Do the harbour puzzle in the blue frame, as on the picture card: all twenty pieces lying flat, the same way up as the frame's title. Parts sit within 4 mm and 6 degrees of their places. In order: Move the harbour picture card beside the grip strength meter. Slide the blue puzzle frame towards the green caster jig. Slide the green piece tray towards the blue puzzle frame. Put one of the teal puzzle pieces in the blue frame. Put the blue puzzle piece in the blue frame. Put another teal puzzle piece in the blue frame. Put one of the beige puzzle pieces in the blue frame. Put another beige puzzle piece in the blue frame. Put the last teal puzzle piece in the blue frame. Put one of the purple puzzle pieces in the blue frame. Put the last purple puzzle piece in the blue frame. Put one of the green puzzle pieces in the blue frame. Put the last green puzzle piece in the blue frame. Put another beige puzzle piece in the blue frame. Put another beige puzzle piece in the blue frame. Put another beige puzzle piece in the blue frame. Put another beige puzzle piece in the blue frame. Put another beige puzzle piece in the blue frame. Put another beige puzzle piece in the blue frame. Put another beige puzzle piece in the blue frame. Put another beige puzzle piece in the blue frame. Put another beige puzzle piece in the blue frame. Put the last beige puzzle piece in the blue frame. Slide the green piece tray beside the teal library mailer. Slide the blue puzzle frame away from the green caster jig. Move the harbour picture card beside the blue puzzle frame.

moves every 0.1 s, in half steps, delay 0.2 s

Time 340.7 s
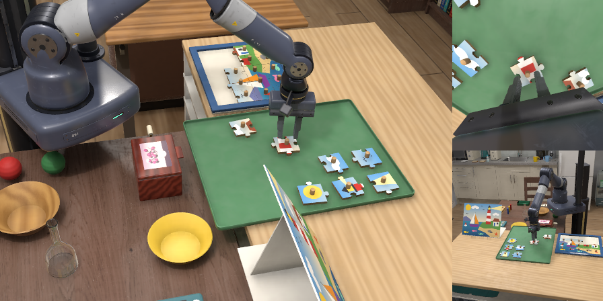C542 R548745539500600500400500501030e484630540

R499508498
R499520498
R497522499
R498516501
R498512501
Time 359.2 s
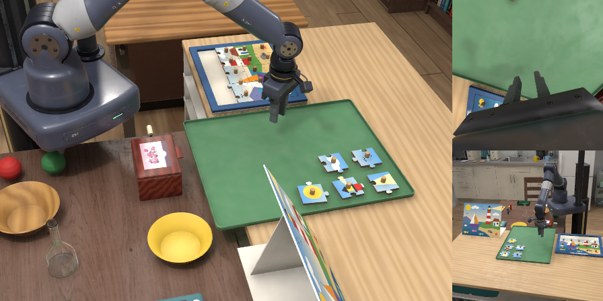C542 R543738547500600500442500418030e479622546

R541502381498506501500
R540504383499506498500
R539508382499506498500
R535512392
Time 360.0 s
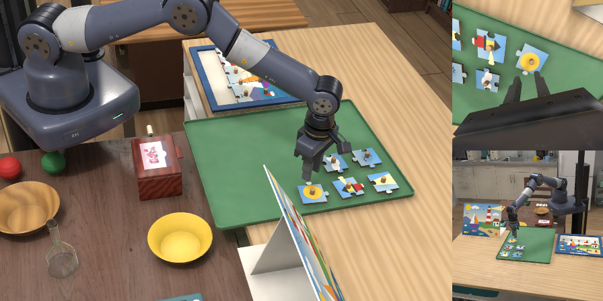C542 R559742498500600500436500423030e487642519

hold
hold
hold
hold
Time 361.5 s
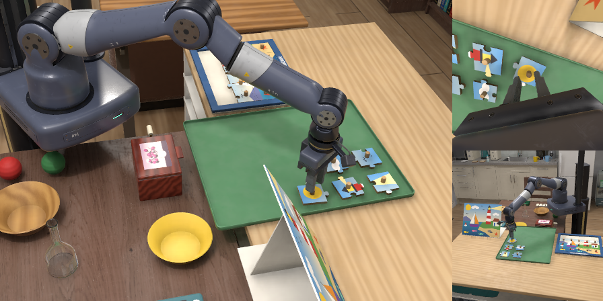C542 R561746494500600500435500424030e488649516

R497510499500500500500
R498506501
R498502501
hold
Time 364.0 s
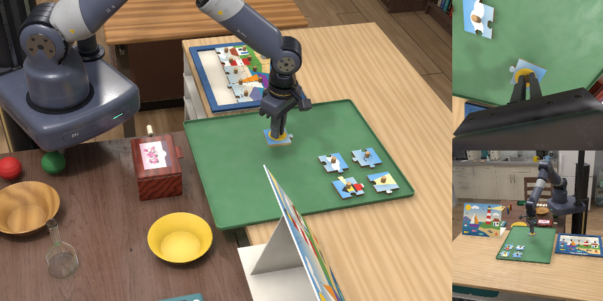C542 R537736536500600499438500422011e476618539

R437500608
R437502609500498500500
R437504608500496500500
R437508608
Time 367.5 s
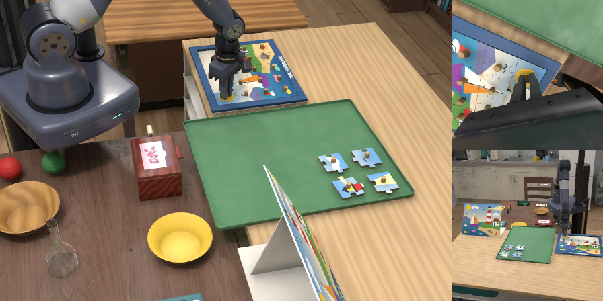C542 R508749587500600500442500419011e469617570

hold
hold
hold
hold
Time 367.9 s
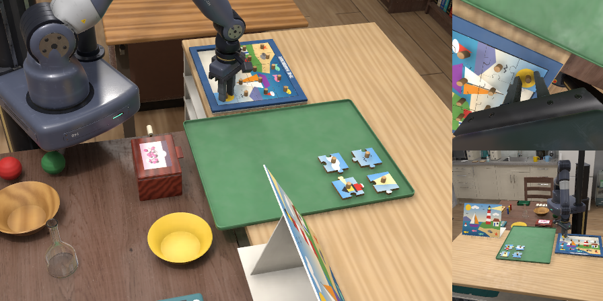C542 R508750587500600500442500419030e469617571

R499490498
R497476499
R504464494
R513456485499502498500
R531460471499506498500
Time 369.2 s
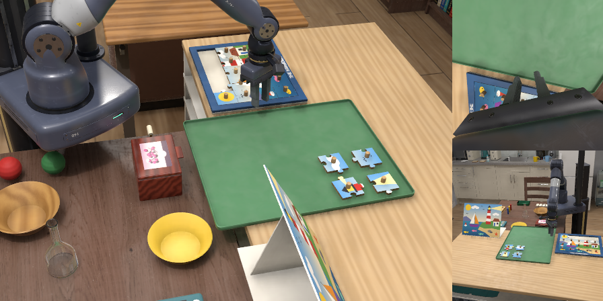C542 R534738564505600495428500430030e474617556

R590502413493518494500
R589504416490518493500
R591508415492518493500
R583512421493516494500
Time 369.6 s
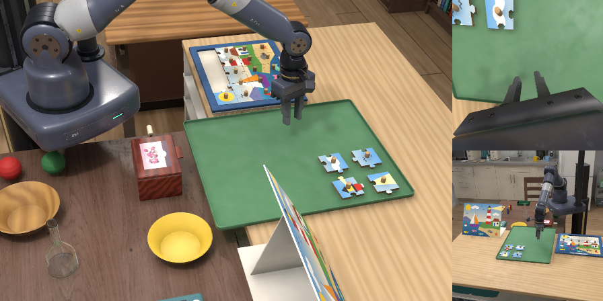C542 R554738545507599489419500441030e482628547

R569516434494512496500
R549520454496510495500
R532520468497506497500
R517514484497504499500
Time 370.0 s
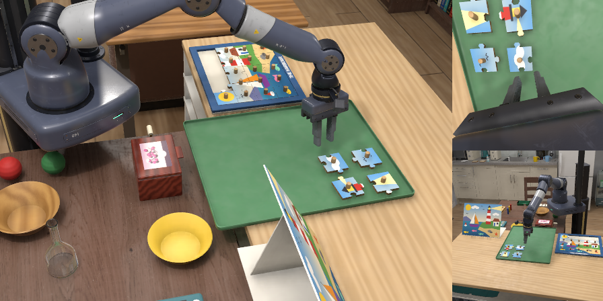C542 R572741528509598483413499451030e490645540

R505506496499502498500
hold
hold
R498498501
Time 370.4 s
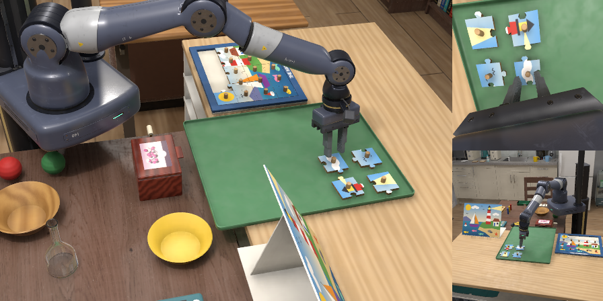C542 R577745523509598482411500454030e493653538

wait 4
R496496502
hold
hold
hold
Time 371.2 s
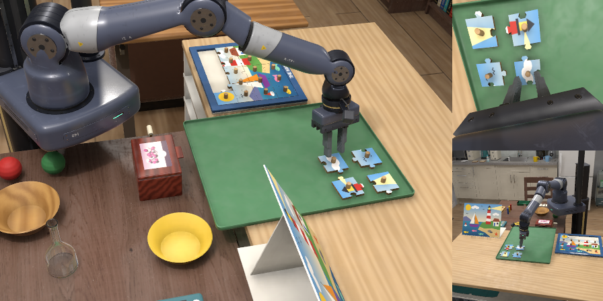C542 R577744523509598482411500454030e493653538

R498510496
R499520494
R499522494
R500516496
R499510498
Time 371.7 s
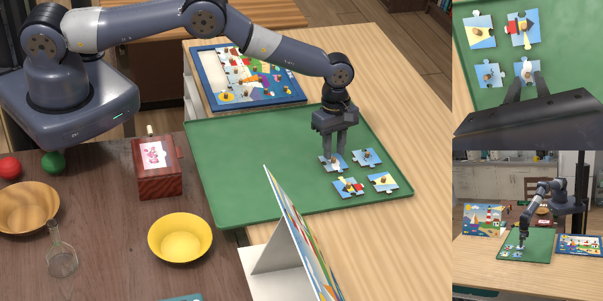C542 R577747523509598482411500454030e493656537

R497506499
hold
hold
hold
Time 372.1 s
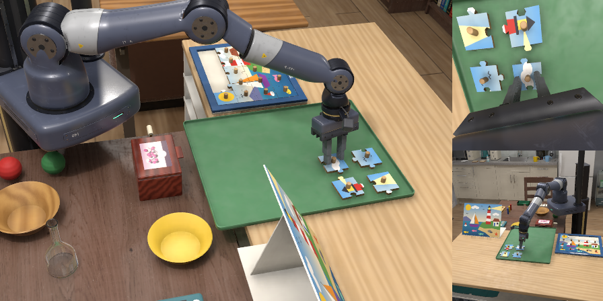C542 R577750522509598482411500454030e494658537

R498498501500500500470
hold
hold
hold
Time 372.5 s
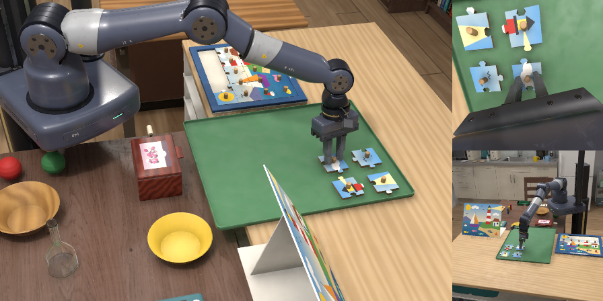C542 R577750522509598482411500454021e494658537

hold
hold
R497488499
R497474499
R495458502500504500500
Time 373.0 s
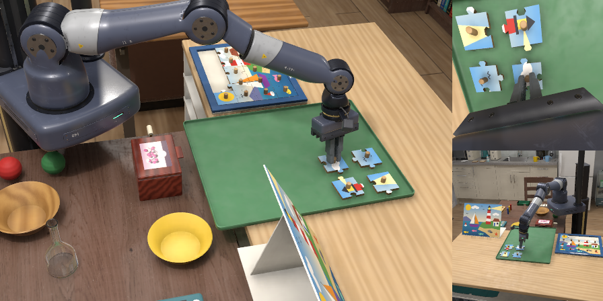C542 R577750522509598482411500454011e494658537

R489448509500510500500
R480450518500522500500
R468464527500534500500
R458476539500546500500
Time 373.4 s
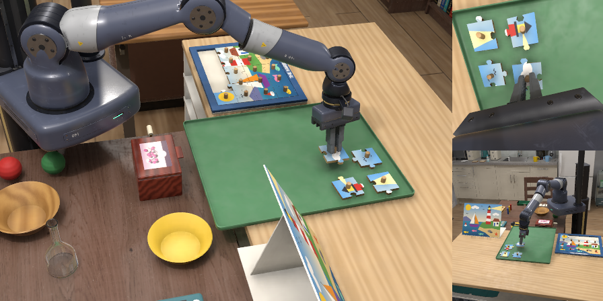C542 R575740524508598481407500462011e492649538

R450484549500556500500
R443490554501564502500
R443492554501566502500
R443494554501566502500
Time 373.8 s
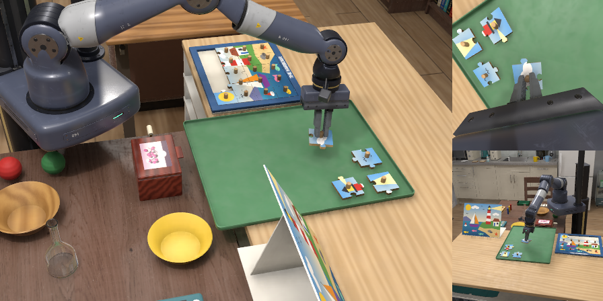C542 R565736534500598479400500502011e489641544

R441496555500566500500
R444496556500566500500
R444496556501566502500
R444498556501566502500
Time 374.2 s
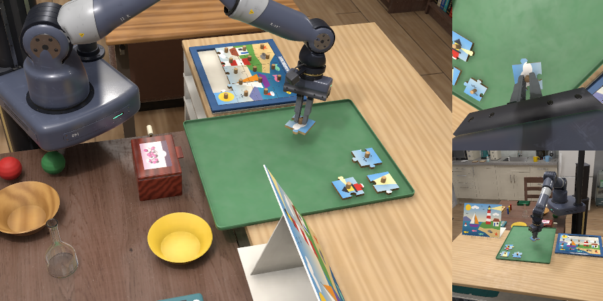C542 R555736545491598481410501544011e487636549

R444498556500564500500
R445498558500564500500
R445498558501566502500
R445498558503566501500
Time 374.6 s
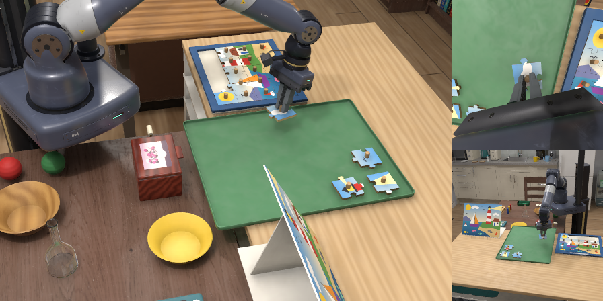C542 R542736559483598488447501585011e483630555

R445498558502566499500
R447498557500566500500
R449498556500566500500
R449500558501564502500
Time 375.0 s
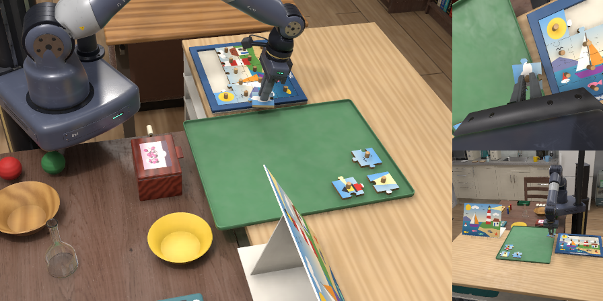C542 R530736572479598499495501600011e478624558

R449500558501564502500
R449500558502566499500
R449502556502566499500
R449504556500566500500
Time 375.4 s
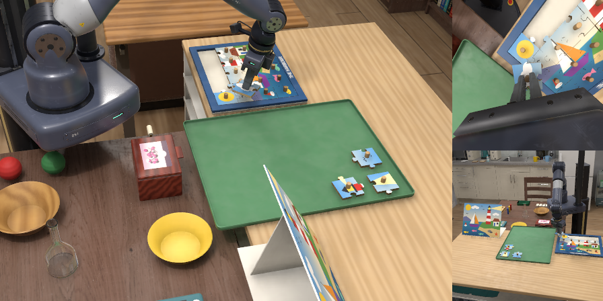C542 R521736584480598507538501593011e474620562

R450508555500564500500
R454512549500560500500
R462516541502550499500
R472518530502536499500
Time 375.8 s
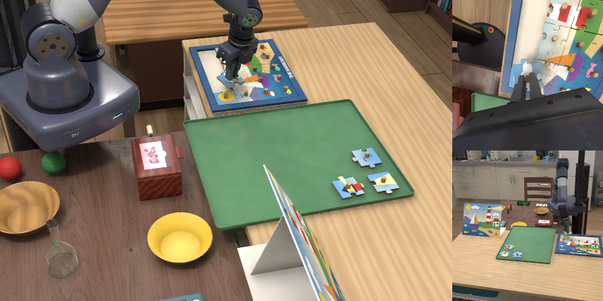C542 R509738597488598516580500559011e467614568

R482518519501522502500
R491514509501512502500
R495508504500506500500
hold
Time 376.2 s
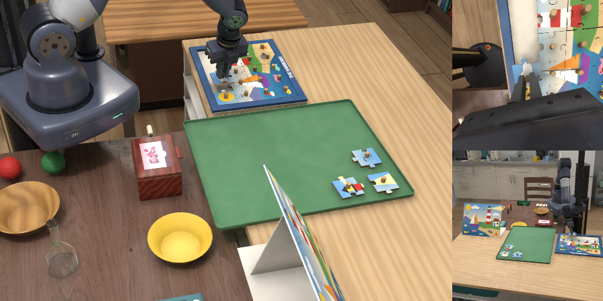C542 R505742602491598519591500542011e467615571

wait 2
R497498499
R497500499
R498510496
R499522494500502500500
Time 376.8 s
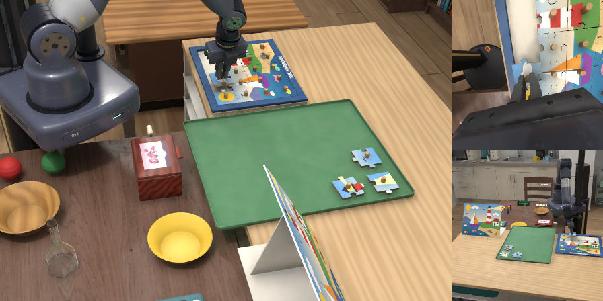C542 R504743603491598519591500542011e467615571

R499520494
R498512496
R497508499
R497508499
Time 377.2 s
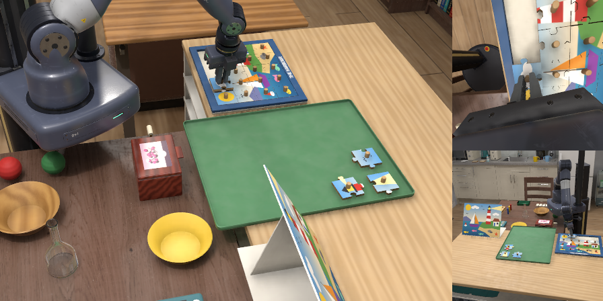C542 R505747602491598519591501541011e469617572

R497510499
R499510498
R500506500
hold
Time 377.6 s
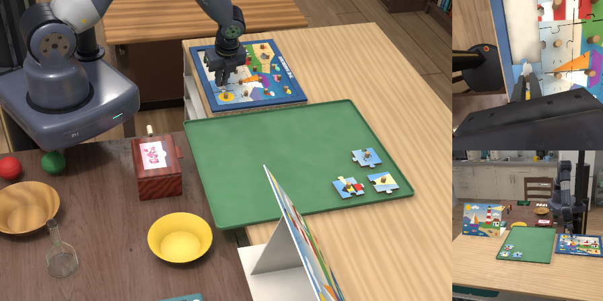C542 R504749602491598519591500541011e469618572

hold
R497500499500500500519
hold
hold
hold
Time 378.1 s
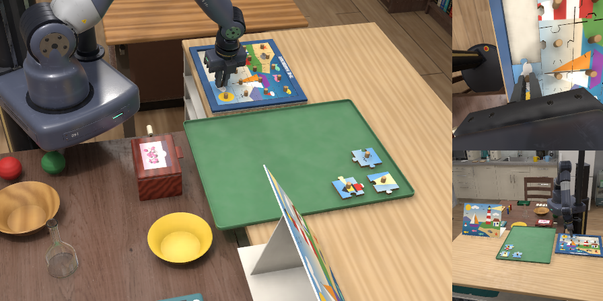C542 R504749602491598519591501541013e470619572

hold
hold
R500490500
R500476500
R504462494502502499500
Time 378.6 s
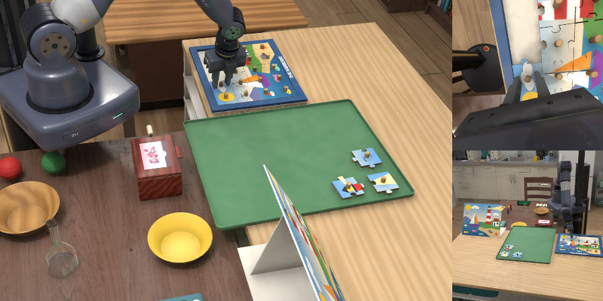C542 R504749602491598519591501541030e470618572

R514458487502508499500
R529462476503518501500
R547472463505530502500
R567480448507540501500
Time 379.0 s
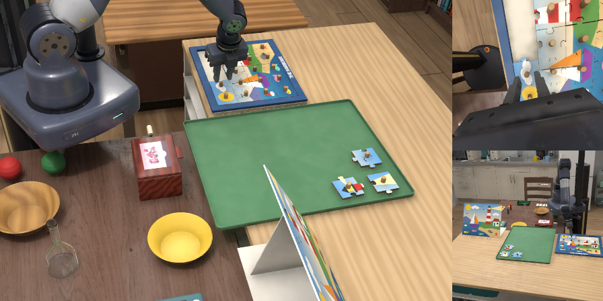C542 R507741600492598520593500537030e467614568

R583488436509548500500
R591494430509554500500
R596494426509556500500
R596494426511556500500
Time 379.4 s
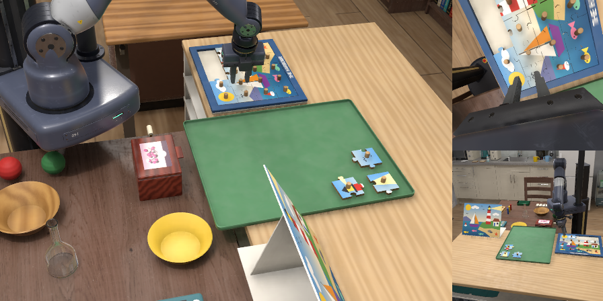C542 R523738588499596527600500505030e472616558

R597496428509556496500
R597498428508556494500
R596498426508556494500
R595498424508556494500
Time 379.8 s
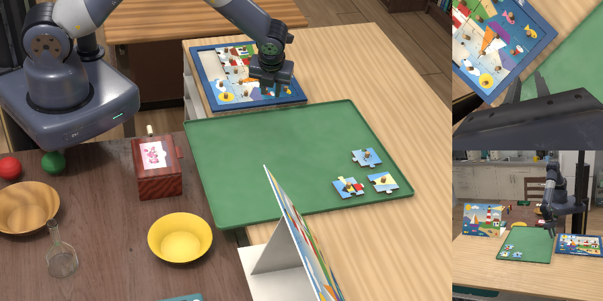C542 R544737572513594532593500463030e479622547

R595498424507556492500
R595498424507556492500
R595500424505556491500
R599504422504556489500
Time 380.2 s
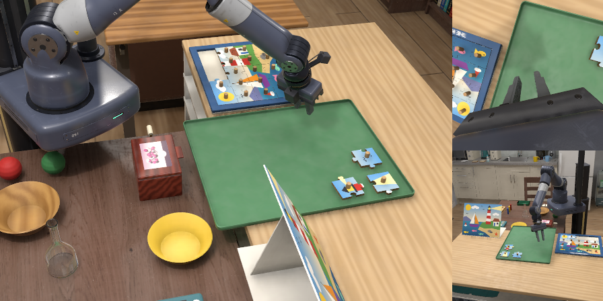C542 R565737555530591529569500428030e484630539

R595508424504556489500
R588512427502552490500
R571516439500542491500
R553518456501532493500
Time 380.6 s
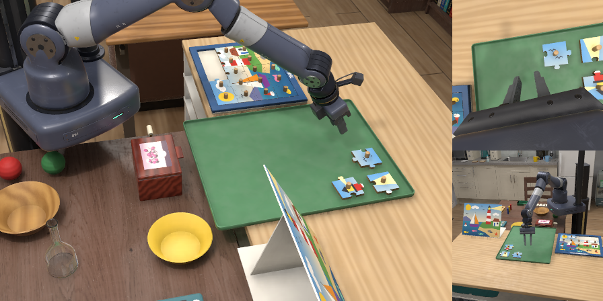C542 R587739537545588516532501405030e490643534

R533520472500522496500
R518516485498512496500
hold
hold
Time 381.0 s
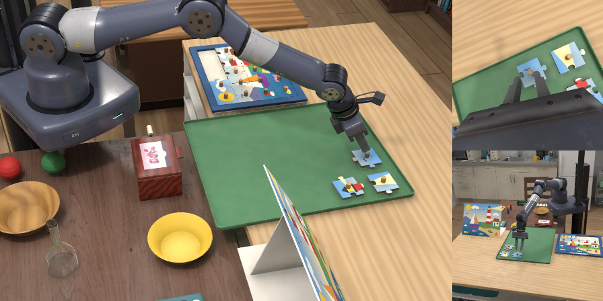C542 R597743529550586507512501401030e492653533

hold
hold
R503508501
R507518501
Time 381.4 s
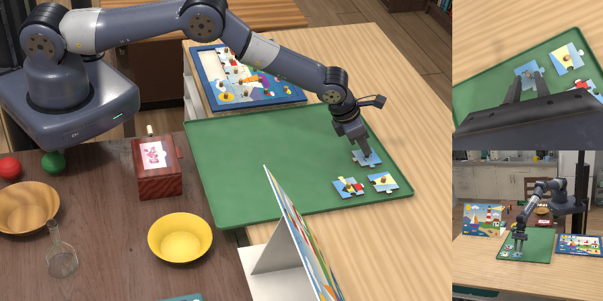C542 R598744528551586505510500401030e493654533

R507522501
R507516501
R505510502
R503506501
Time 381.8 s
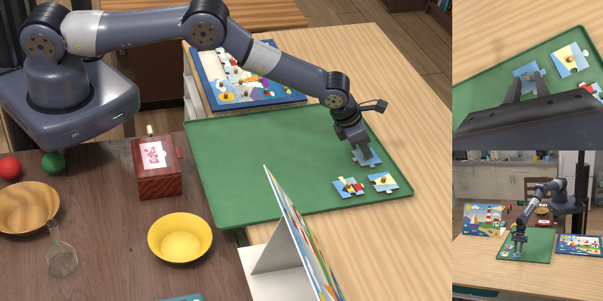C542 R600748528551586505511500401030e494659533

hold
hold
hold
R498498501500500500470
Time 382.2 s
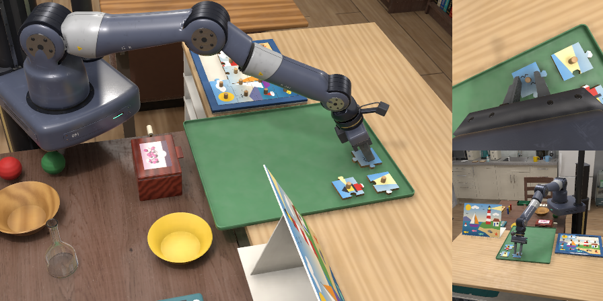C542 R601749528551586505511500401030e494663533

hold
hold
hold
hold
hold
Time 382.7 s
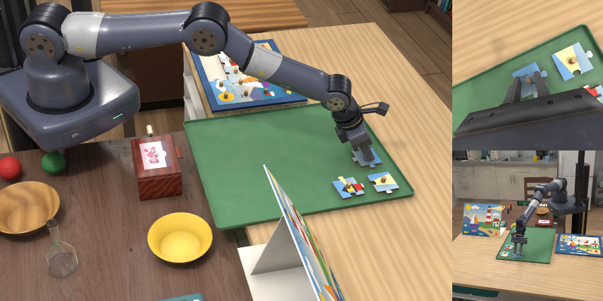C542 R601749529551586505511500401028e494663533

hold
hold
hold
hold
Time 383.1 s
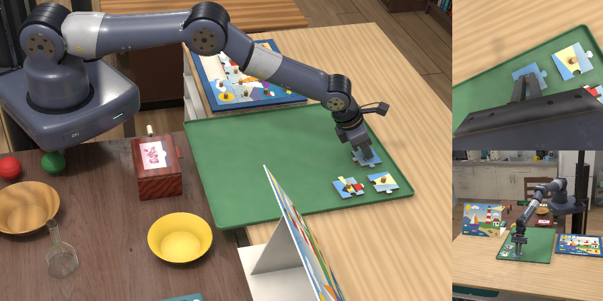C542 R601749529551586505511500401011e494663533

R497488499
R497474499
R493458503500496500500
R484448514500490500500
R472450526500478500500
R459462540500464500500
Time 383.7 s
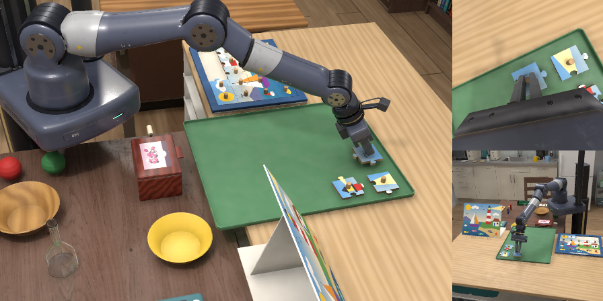C542 R600745529551586506512500401011e494659533

R443474554500450500500
R429484567502438499500
R421490573502432499500
R420492576500430500500
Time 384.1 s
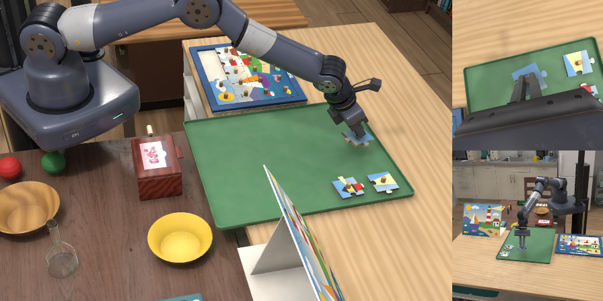C542 R590736539547586521542499409011e489642534

R418494576501430502500
R417498573501430502500
R416498571501430502500
R415498574500428500500
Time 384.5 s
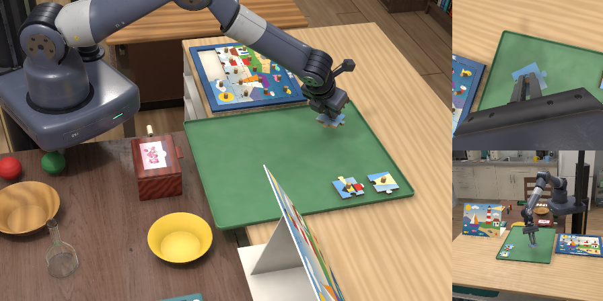C542 R573735556530586542582500442011e486635536

R414498572500428500500
R415498569501430502500
R414500567501430502500
R416500566500430500500
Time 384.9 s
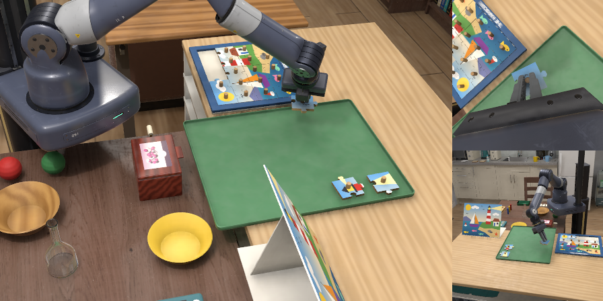C542 R556735571505586551600499492011e485632542

R415500565500430500500
R416498562499432503500
R414500563499430503500
R418500561500430500500
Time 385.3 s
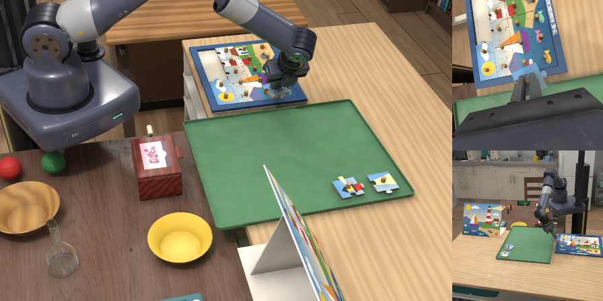C542 R540735584482586548593499537011e484632550

R420502560500432500500
R420502560500432500500
R421504558500432500500
R423508557500432500500
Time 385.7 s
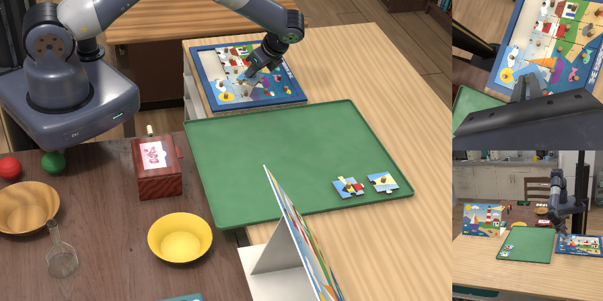C542 R520735600458586529556500583011e481631566

R430514554500438500500
R441518544500446500500
R457518530501460502500
R473516519501478502500
